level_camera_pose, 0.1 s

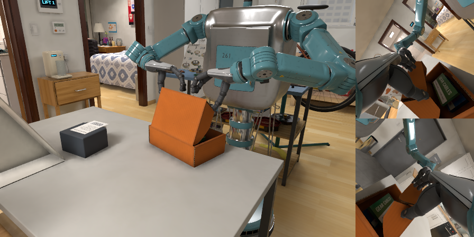R -17 215 886, 27 88 -40, 78 -44 -44, 78, tips 15 1 125, 21 94 126, 4 94 125. L 94 214 797, -43 88 18, 61 44 -66, 78, tips 16 -1 125, 21 -94 126, 4 -94 125. Base. Camera 415, 0 34 94, 100 -1 0
R496554471527588460578456456078t500500500i500500500m500500500 L523553449457588518561544434078t500500500i500500500m500500500 B500500500

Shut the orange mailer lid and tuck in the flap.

R494553472536581453569443455061t499507500m500500501 L523554446453582533557557441078t499500500i500501500m500501500
